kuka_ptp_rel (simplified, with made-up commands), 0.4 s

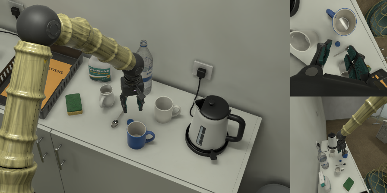R joints 139 -12 -12 106 26 -38 -64, 729 -238 156, -1 -1 -100, -66 75 0, 49. Torso joints 635. Camera -217 -790 1553, 56 29 -77, 49 -87 3

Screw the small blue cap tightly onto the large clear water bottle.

PTP_REL {A1 -1.95, A2 0.32, A3 1.16, A4 -0.89, A5 -0.39, A6 1.80, A7 -0.79}
